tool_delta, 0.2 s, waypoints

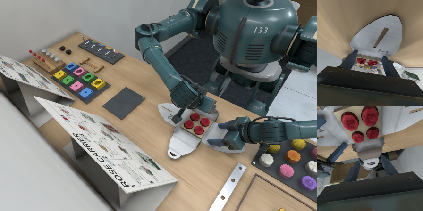R 116 561 477, 40 77 50, -78 0 62, 62. L 154 642 393, -57 70 44, -61 0 -79, 71. Base. Camera 659, -7 76 65, 100 9 0

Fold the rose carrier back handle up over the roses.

R515499476500512500500 L508498507501502500500
